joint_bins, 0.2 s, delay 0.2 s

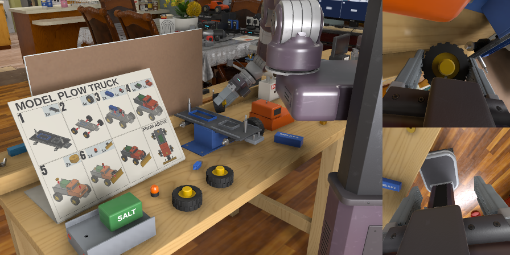R joints -13 15 16 131 0 19 13, 326 -127 1019, 0 0 -100, 0 -100 0, 94. L joints 0 49 65 30 128 -65 97, 458 346 874, -19 72 -67, -81 27 52, 75. Torso joints 793. Base. Camera -801 406 1329, 91 4 -40, 4 -100 -2

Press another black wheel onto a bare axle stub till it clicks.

128 128 128 128 128 128 128 255 130 137 121 120 134 117 149 176 128 128 128 128
